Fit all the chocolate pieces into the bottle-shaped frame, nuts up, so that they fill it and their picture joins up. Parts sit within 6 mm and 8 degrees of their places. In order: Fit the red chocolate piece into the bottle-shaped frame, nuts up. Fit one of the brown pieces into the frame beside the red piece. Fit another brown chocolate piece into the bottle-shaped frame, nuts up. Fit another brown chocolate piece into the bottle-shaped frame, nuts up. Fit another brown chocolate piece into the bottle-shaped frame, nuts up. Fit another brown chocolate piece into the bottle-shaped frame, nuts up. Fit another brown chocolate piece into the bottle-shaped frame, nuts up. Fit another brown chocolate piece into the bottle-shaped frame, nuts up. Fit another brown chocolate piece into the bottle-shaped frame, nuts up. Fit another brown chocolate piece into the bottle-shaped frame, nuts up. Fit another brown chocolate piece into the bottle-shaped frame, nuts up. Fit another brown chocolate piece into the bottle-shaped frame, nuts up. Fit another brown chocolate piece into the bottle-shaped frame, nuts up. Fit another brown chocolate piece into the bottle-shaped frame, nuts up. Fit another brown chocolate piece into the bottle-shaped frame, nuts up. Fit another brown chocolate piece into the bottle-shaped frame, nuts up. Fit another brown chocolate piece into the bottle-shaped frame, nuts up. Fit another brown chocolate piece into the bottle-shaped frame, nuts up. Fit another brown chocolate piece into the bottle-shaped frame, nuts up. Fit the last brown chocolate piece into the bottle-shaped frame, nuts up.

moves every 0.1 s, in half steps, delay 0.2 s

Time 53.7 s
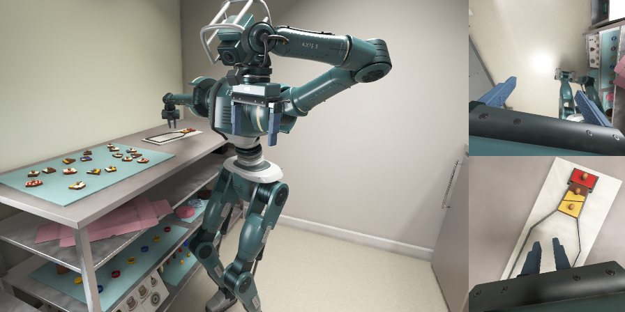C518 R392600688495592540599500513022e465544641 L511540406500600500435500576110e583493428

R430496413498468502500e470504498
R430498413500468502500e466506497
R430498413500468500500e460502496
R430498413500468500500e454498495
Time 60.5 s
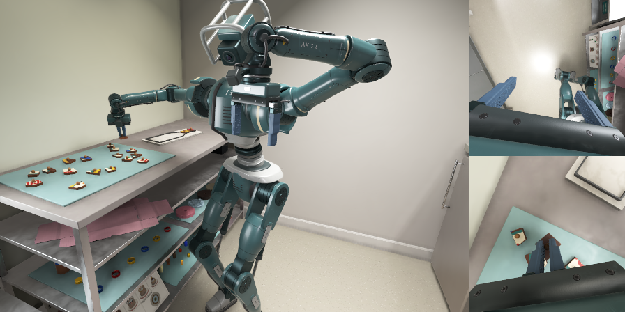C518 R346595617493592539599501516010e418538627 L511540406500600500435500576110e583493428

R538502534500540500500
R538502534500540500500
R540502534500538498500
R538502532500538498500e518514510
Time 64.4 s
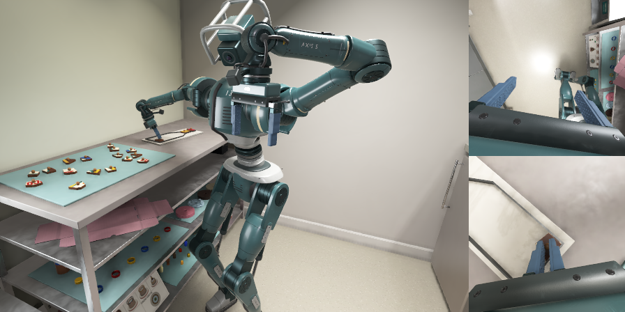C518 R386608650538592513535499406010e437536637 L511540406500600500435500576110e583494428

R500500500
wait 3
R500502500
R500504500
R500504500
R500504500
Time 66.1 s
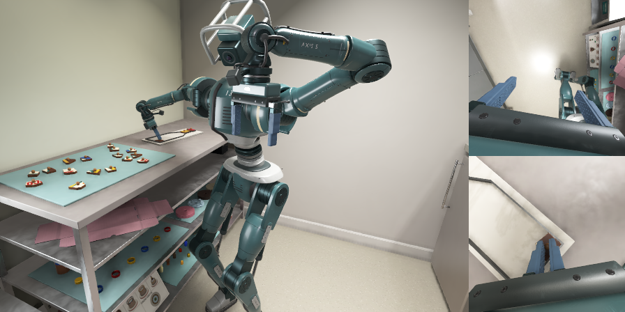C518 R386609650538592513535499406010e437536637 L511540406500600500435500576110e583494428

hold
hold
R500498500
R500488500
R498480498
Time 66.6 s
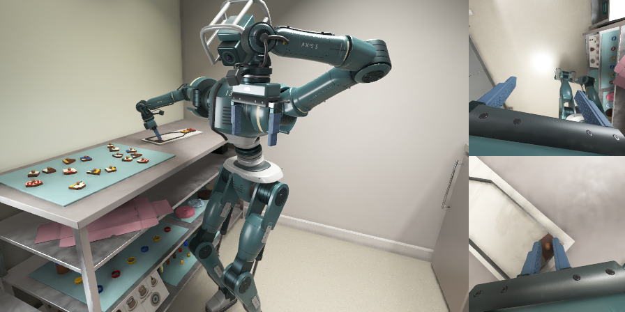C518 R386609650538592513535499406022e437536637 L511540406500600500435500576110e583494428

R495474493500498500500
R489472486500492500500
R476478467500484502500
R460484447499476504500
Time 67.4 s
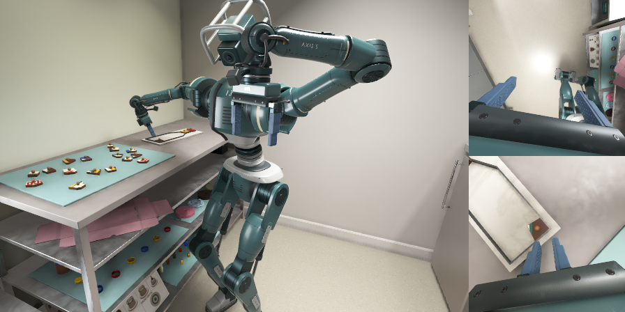C518 R376601637532593519553499416022e430535634 L512540406500600500435500576110e583494428

R435494416495462505500
R437496416495462503500
R437498416495462503500
R437500416495462503500
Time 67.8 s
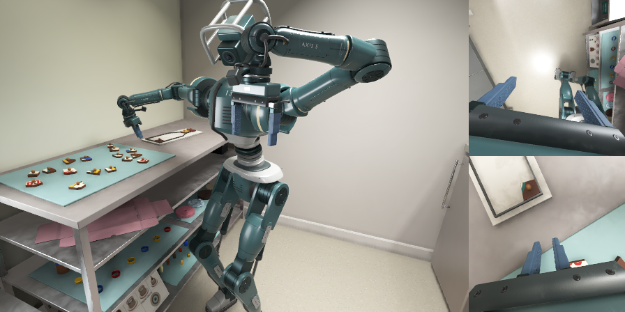C518 R362600619522594525575500434022e419535628 L511540406500600500435500576110e583493428

R435500416495460503500
R435500416495460503500
R435502416493462503500
R437504416493462503500
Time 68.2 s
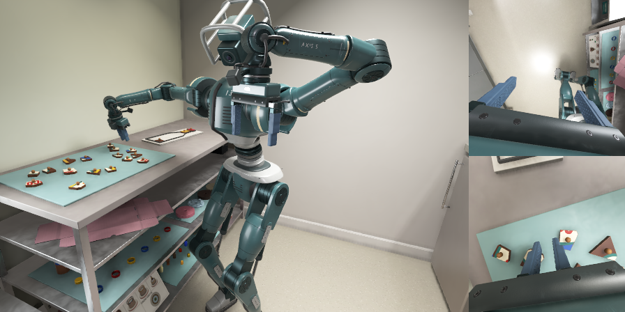C518 R348600601512596527591500459022e407534617 L511540406500600500435500576110e583493428

R437506416493462503500
R437506418496462501500e455500430
R435508418496460501500e455498420
R437506418494462501500
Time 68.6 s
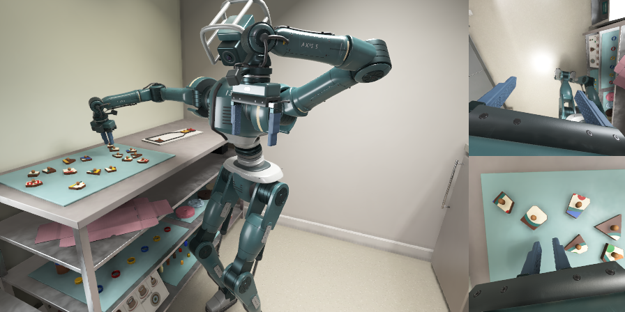C518 R334601584504597524599500486022e396535603 L511540406500600500435500576110e583494428

R445508428494466501500
R457510440496472501500
R471510460498482500500
R482510476498490500500
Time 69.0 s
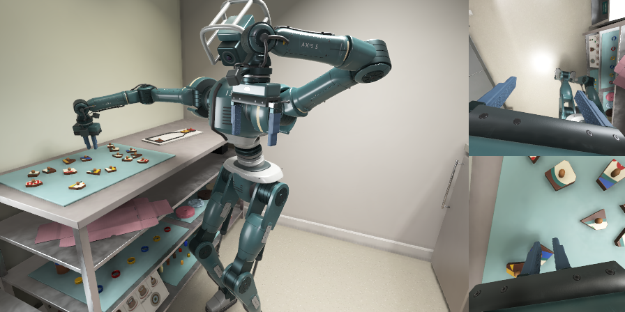C518 R321602568498598521599500513022e389536587 L511540406500600500435500576110e583494428

R492506490
R498502498500498502500
hold
hold
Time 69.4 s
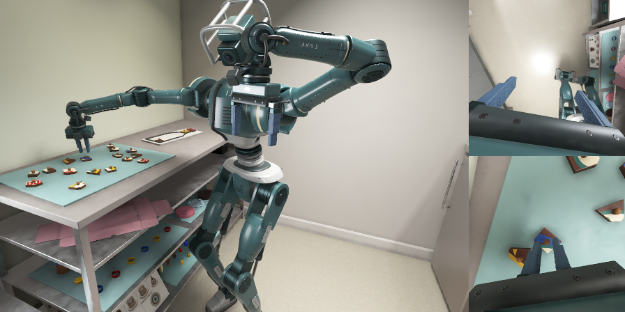C518 R318604563496598520598500520022e388537582 L511540406500600500435500576110e583494428

R498512500
R498524500
R500530500
R500528500
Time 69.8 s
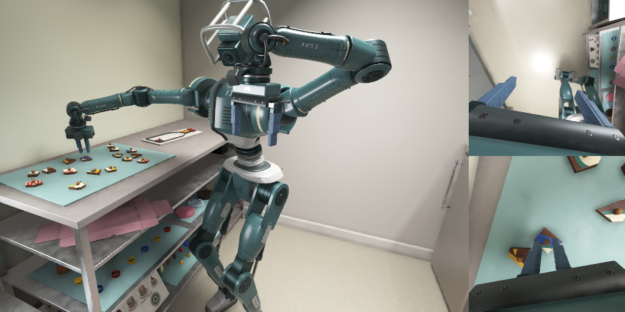C518 R318606563496598520598500520022e388538582 L512540406500600500435500576110e583494428

R500520500
R500510500
hold
hold
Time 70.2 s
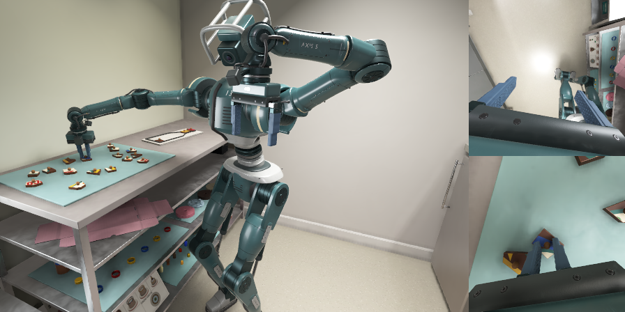C518 R318611563496598520598500520022e388540581 L511540406500600500435500576110e583494428

R500500500500500500487
hold
hold
hold
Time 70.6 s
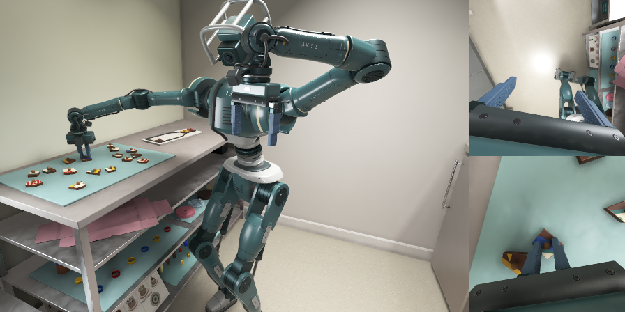C518 R318611563496598520598500520012e388540581 L511540406500600500435500576110e583494428

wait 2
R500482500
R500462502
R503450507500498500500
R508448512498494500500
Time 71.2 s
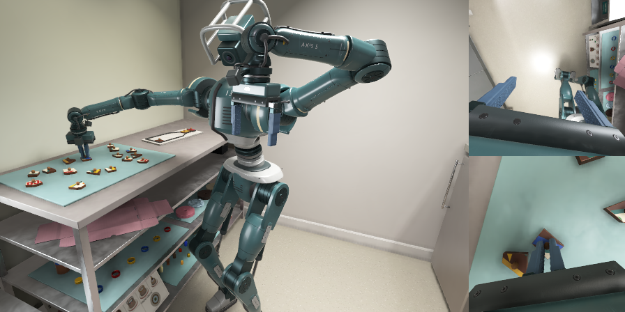C518 R317608563496598520598500520011e388539582 L511540406500600500435500576110e583494428

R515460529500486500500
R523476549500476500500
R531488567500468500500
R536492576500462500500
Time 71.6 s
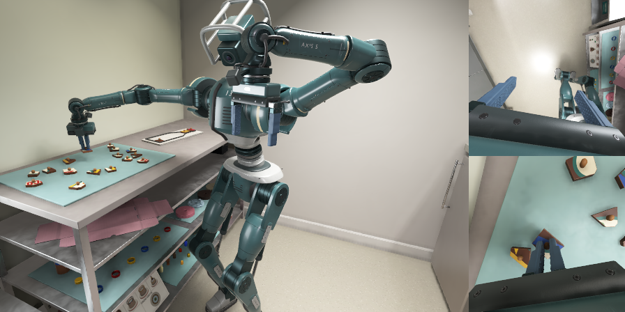C518 R320599568494598519596501527012e391535592 L511540406500600500435500576110e583494428

R539494579500460498500
R537494579500462498500
R537494579500462500500
R539494579500462500500
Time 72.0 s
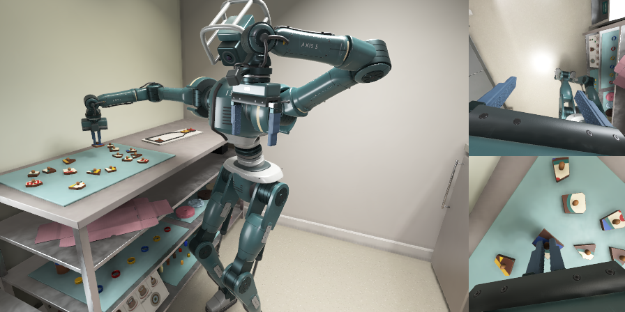C518 R328597584489598517585500553011e402534611 L511540406500600500435500576110e583494428

R539496581500460500500
R539498581500460498500
R539498579500462498500e564504549
R537498579500462500500e565510543
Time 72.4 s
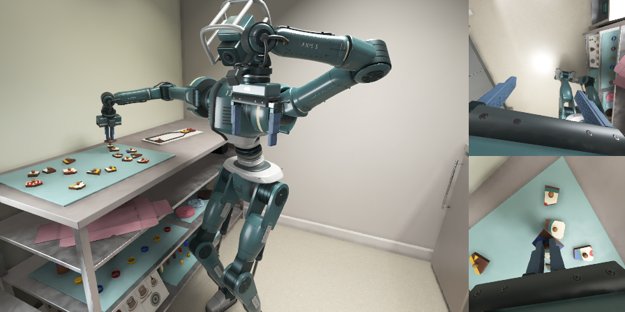C518 R337596601484598513566501575011e415534625 L511540406500600500435500576110e583494428

R537500579500460500500
R539502581500460500500
R539502581500460498500
R539502579500460500500e556506525
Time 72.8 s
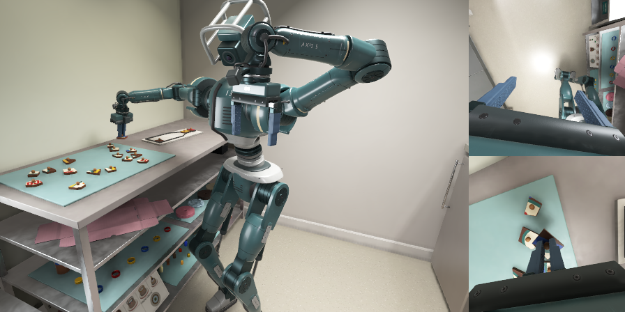C518 R345596617481598508542501591011e429536634 L511540406500600500435500576110e583494428

R539504579500462500500e557512521
R539506579500462500500e547510518
R539506579500460500500e544510513
R539504579500460500500
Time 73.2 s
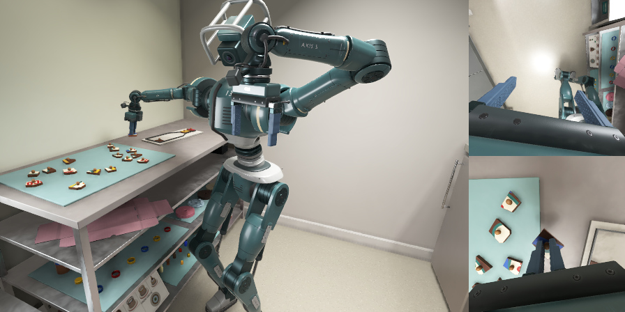C518 R354597634480598502515501599011e441537638 L511540406500600500435500576110e583494428

R537506579500460500500
R537508579500460500500
R533506570500464500500
R529506559500472500500e508510502
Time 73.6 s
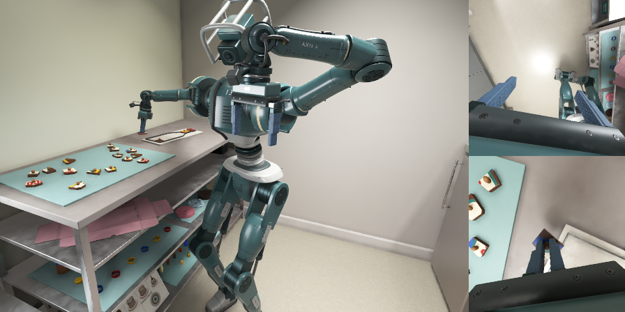C518 R362598651480598496486501599011e448539640 L511540406500600500435500576110e583493428

R521510539502480500500e504514501
R512514523502488500500
R504526509
R502534502500498498500
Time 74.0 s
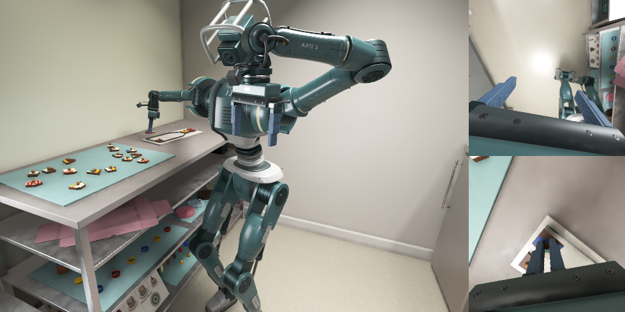C518 R368600662480598492467501595011e449541640 L511539406500600500435500576110e583493428

R498526500
hold
R500502500
hold
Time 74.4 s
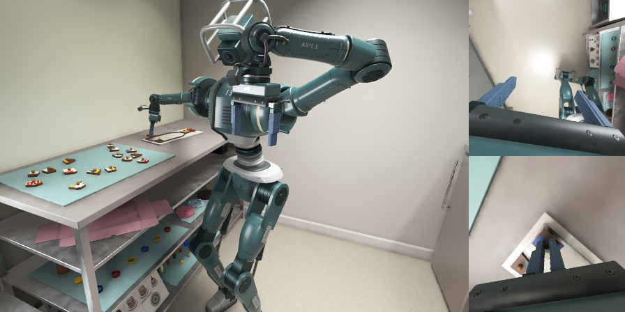C518 R368605663481598492466501594011e448542639 L511540406500600500435500576110e583493428

hold
R500502500500500502500
R498504500
R498508498
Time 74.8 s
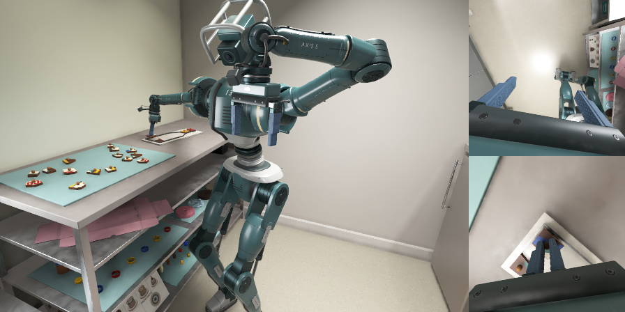C518 R368606663481598492466501594011e448542639 L511540406500600500435500576110e583493428

R498510498
R500512500
R500510500
R498510500
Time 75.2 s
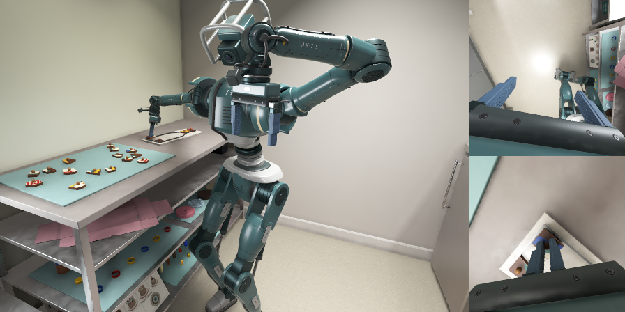C518 R368608663480598492466501594011e448543639 L511540406500600500435500576110e583493428

R498508500
R498506500
R498504500
R498504500
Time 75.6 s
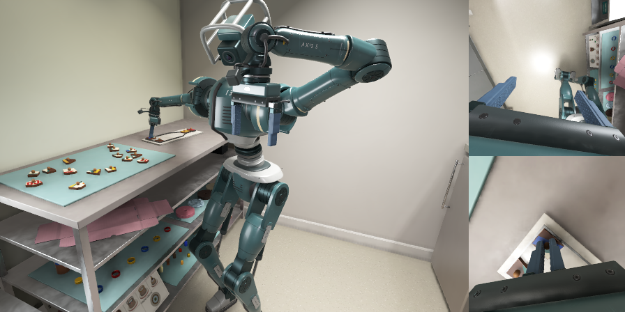C518 R367609662480598492466501594011e447544639 L511540406500600500435500576110e583493428

hold
hold
R502500500500500500511
hold
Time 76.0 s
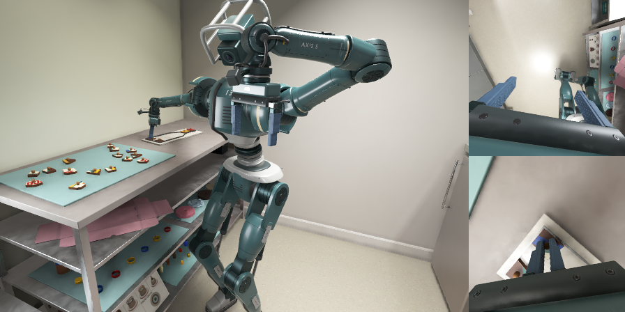C518 R367610662480598492466501594011e447544639 L511540406500600500435500576110e583493428

hold
hold
hold
R500492500
R498480500
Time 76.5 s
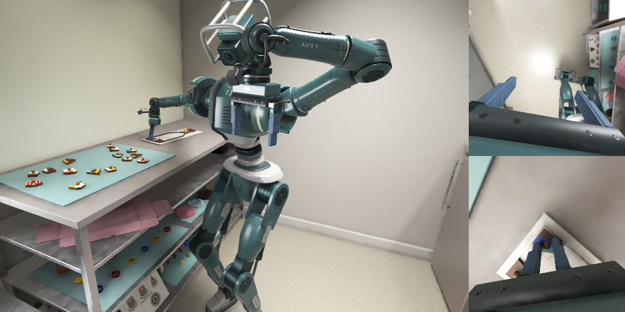C518 R367610662480598492466501594022e447544639 L511540406500600500435500576110e583493428

R497468495
R492464488
R482470470500498502500e500494500
R470480447499496504500e494500499
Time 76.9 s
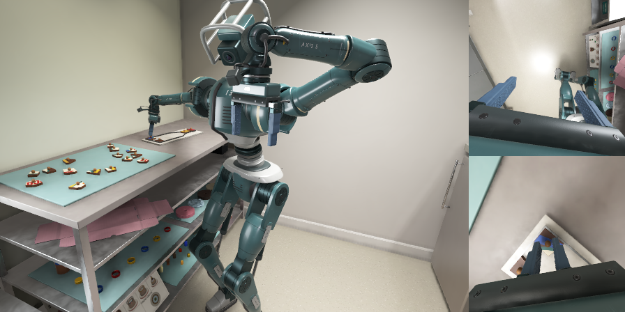C518 R367604661480598492466501594022e447541639 L511540406500600500435500576110e583493428

R458488426497494504500e485500495
R448490412497494504500e471498492
R444492403497494504500e465498489
R444494401497494505500e462498488
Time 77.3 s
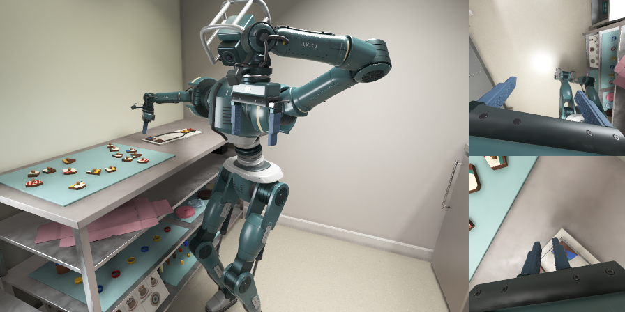C518 R358601647478597490463501593022e444541639 L512540406500600500435500576110e583493428

R444496403497494505500e458494486
R443496405497494504500e451496480
R444494403499494504500
R444496403499494506500
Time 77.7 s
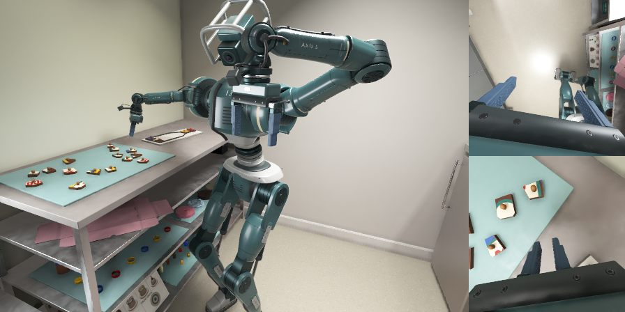C518 R346600627475596488459501591022e434540635 L512540406500600500435500576110e583493428

R446500404497492505500
R446500404497492505500
R444500403497494505500e439492459
R444500403497494504500
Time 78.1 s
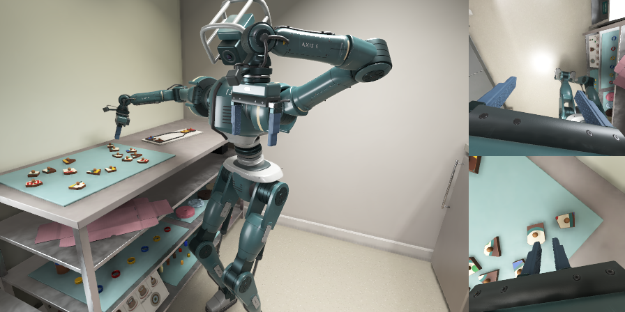C518 R334599606473595485454501589022e422537629 L511540406500600500435500576110e583493428

R444500403497494505500
R446504404497494505500
R445504406497494505500
R444504403497494504500
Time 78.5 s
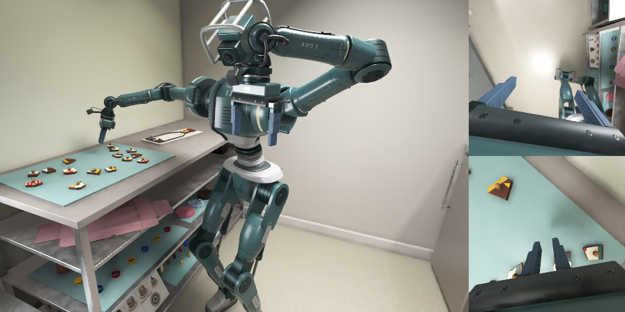C518 R321600586470594482450501587022e408534618 L511540406500600500435500576110e583493428

R444506403497494504500
R446508404497494505500
R450508413497494505500
R458508424497494504500
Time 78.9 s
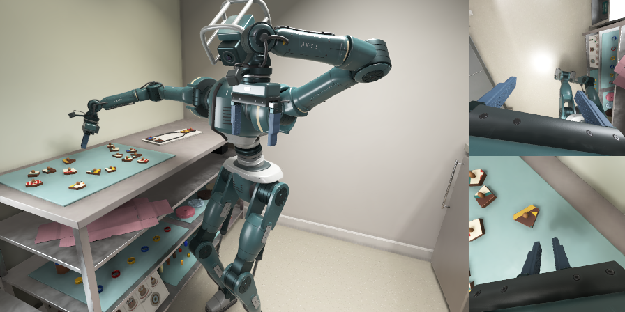C518 R309601565469593479446501584022e395534602 L511540406500600500435500576110e583493428

R468508445497496504500
R480510466
R491510486
R497504495
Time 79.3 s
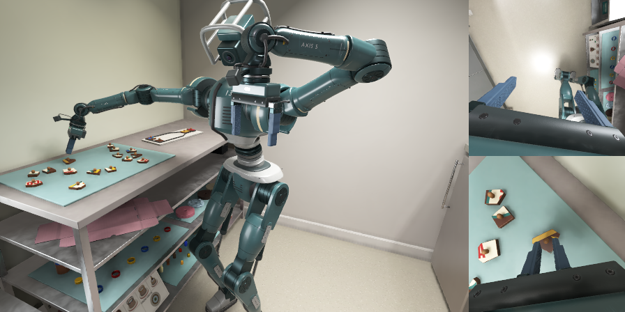C518 R302603553467591476444502583022e389536588 L511540406500600500435500576110e583493428

R498500500
hold
hold
R500508500
R500520500
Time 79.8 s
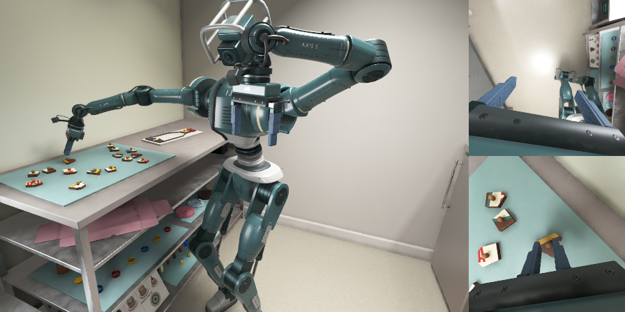C518 R301604552467591476444501583022e389537587 L511540406500600500435500576110e583493428

R500526500
R500528500
R500520500502498500500
R500512500
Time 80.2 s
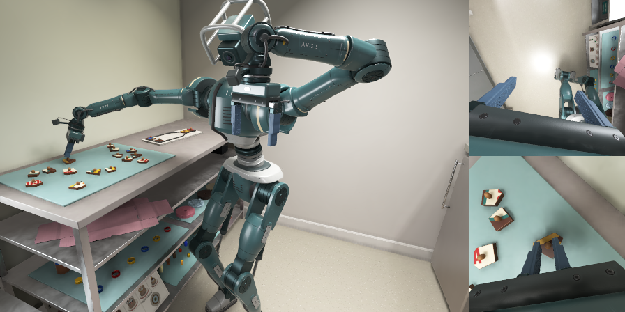C518 R301608552467591476444501583022e389539586 L511540406500600500435500576110e583493428

R498504500500500500500
hold
R500500500
R502500500500500500488
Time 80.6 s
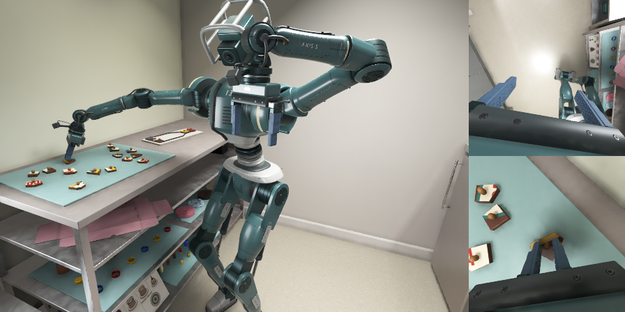C518 R301610552467591476443501582022e389540585 L511540406500600500435500576110e583493428

hold
hold
hold
R500500500500500500497
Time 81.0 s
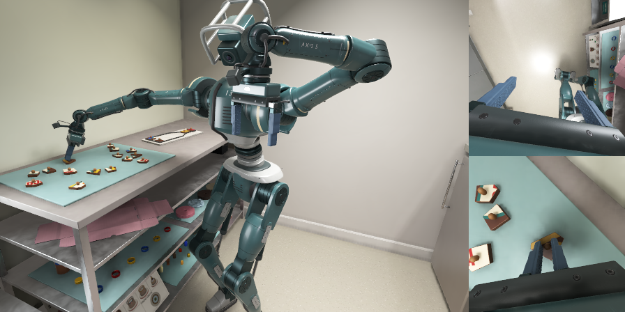C518 R301610552467591476443501582012e389540585 L511540406500600500435500576110e583493428

hold
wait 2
R500482502
R500464502e500474508
R503450505500504500500e501468516
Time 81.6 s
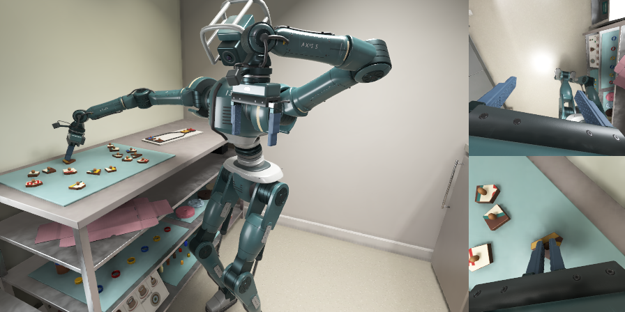C518 R301610552467592476443501582011e389539586 L511540406500600500435500576110e583493428

R508450510500506500500
R519464526500514500500
R528478542500524500500
R538488556500532500500
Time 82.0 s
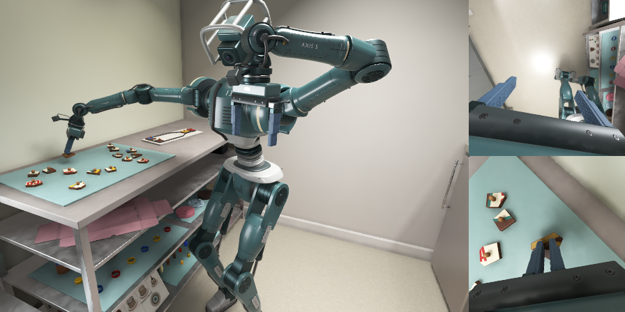C518 R302600554466591478446501584011e391533592 L511540406500600500435500576110e583494428

R542494563500536500500
R546498568500538498500
R547496571500538498500
R547496571500538500500
